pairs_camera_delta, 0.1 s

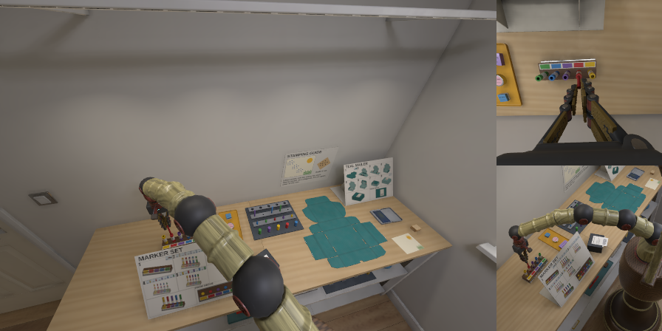R -432 312 953, -1 80 60, -96 15 -21, 7. Base. Camera 1015, 1 -80 -60

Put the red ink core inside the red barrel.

position x=+0 y=+5 z=+4 rotation rx=+0.1 ry=-0.1 rz=+0.1 grip=-2 | base forward=+0 left=+0 turn_left=+0.0
